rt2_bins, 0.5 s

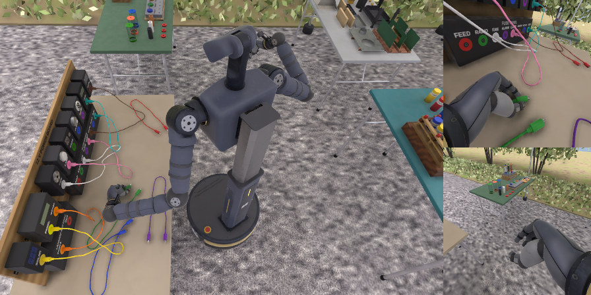R 407 -397 1117, 19 50 -85, 94 -34 0, 13, tips 15 27 124, 16 67 126, 6 43 74, -10 40 66, -22 39 60. L 208 514 793, 23 -67 -71, -95 -33 0, 3, tips 16 -34 124, 16 -60 125, 6 -44 70, -10 -40 61, -21 -40 55. Base. Camera -515 529 2057, 43 -37 -82, -59 -80 6

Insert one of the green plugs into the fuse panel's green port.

0 128 128 128 128 128 128 221 128 128 128 128 128 128 128 128 128 128 128 128 128 128 128 128 126 147 128 128 139 255 128 128 128 128 128 128 128 128 124 128 127 126 127 127 126 128 128 128
